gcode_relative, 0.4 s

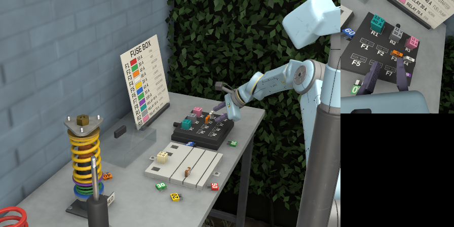R 766 -98 102, 57 52 -64, 82 -28 50, 39. Base. Camera -517 670 819, 82 -37 -44, -41 -91 1

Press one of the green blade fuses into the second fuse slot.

G91 G1 X-27.2 Y-1.4 Z0.6 A-21.9 B-9.4 C23.4 S38.5
